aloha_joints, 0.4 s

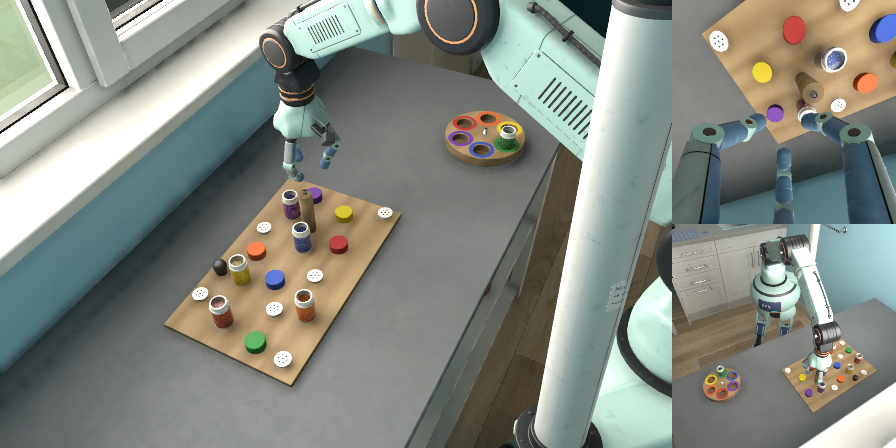R joints -31 52 64 -5 57 -43, 539 330 130, 1 -1 -100, 23 97 0, 45, tips 0 -31 147, 26 15 147, -26 15 147. Torso joints 278. Base. Camera -308 482 854, 68 -16 -72, -29 -96 -6
[-0.538, 0.913, 1.109, -0.096, 1.001, -0.753, 0.32, 0.000, -0.031, 0.147, 0.026, 0.015, 0.147, -0.026, 0.015, 0.147, 0.278, 0.000, 0.000, 0.000]

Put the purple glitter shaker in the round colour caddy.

[-0.584, 1.019, 0.988, -0.090, 1.012, -0.694, 0.32, 0.000, -0.031, 0.146, 0.026, 0.015, 0.147, -0.027, 0.016, 0.147, 0.278, 0.000, 0.000, 0.000]
